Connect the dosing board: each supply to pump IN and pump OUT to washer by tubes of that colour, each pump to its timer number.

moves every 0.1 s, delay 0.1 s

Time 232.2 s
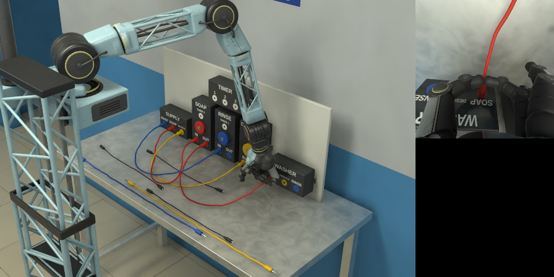C528 R558821760519596522424500565000t500487660i530594676m500509662r470594676e509645746

R511497512504498496500
R513497515
R514497515
hold
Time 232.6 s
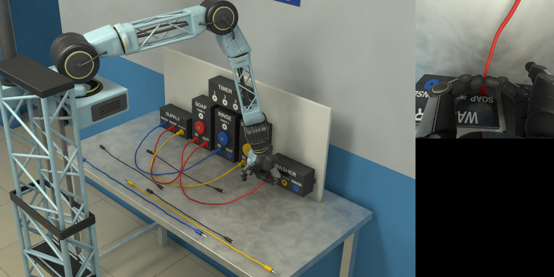C528 R560821762521595524423501564000t500487660i530594676m500509662r470594676e509646747

R509496510
hold
hold
R505496506i500501500m500465471r500501500
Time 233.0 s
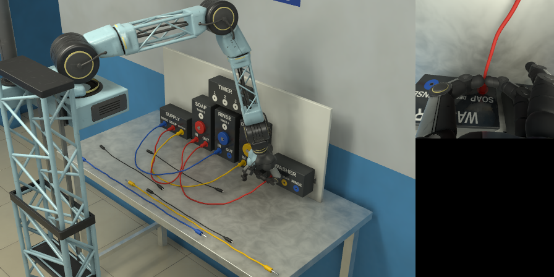C528 R560821762521595524423500564000t500487660i530594676m500510662r470594676e509646747

R501497503t500514489i500511495m500477482r500511495
R501498501t500500495i500517491m500497493r500517491
R501499500t500492498i500524484m500510498r500524484
R501500500t500491498i500521485m500512499r500521485
